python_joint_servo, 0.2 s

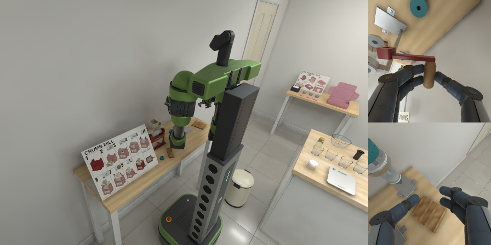R joints 58 -12 141 51 -99 80, 371 -470 197, 49 -41 -77, -64 -77 -1, 36, tips 0 -27 145, 12 26 146, -12 26 146. L joints -51 17 116 -41 -91 -100, 496 -165 237, 39 -44 -81, 82 57 9, 14, tips 0 15 143, 12 -16 146, -12 -16 146. Torso joints 712. Base. Camera -432 884 981, 50 -68 -53, -76 -64 11
right.servo_j([1.004, -0.204, 2.465, 0.885, -1.730, 1.403])
right.gripper.move(0.036)
right.move_thumb(0.000, -0.027, 0.145)
right.move_index(0.012, 0.026, 0.146)
right.move_middle(-0.012, 0.026, 0.146)
left.servo_j([-0.884, 0.298, 2.020, -0.719, -1.585, -1.737])
left.gripper.move(0.014)
left.move_thumb(0.000, 0.015, 0.143)
left.move_index(0.012, -0.016, 0.146)
left.move_middle(-0.012, -0.016, 0.146)
torso.move(0.712)
base.move(0.000, 0.000, 0.000)

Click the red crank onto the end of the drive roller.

right.move_index(0.012, 0.025, 0.146)
left.servo_j([-0.888, 0.287, 2.000, -0.753, -1.542, -1.905])
left.gripper.move(0.000)
left.move_thumb(0.000, -0.012, 0.129)
left.move_index(0.012, 0.010, 0.133)
left.move_middle(-0.012, 0.011, 0.132)
